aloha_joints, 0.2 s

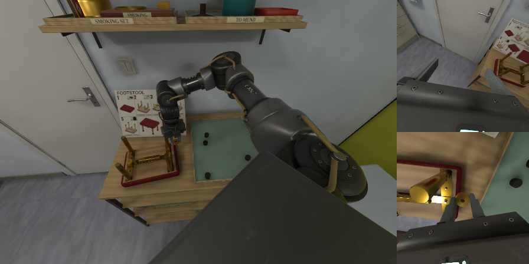R joints 96 33 -112 97 -71 3 -18, 534 -260 941, 0 0 -100, -14 -99 0, 31. L joints 2 108 26 138 -55 -7 -47, 473 393 1266, 79 -17 -59, -27 -96 -9, 110. Torso joints 791. Base. Head -41 46. Camera 111 -53 1488, 52 -45 -72, -66 -76 0
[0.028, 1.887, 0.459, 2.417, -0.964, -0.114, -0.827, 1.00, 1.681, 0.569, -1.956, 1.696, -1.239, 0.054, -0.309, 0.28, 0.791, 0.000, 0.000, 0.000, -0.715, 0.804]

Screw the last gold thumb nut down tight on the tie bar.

[0.027, 1.887, 0.460, 2.417, -0.963, -0.115, -0.826, 1.00, 1.652, 0.485, -1.931, 1.716, -1.244, 0.028, -0.222, 0.00, 0.791, 0.000, 0.000, 0.000, -0.713, 0.804]
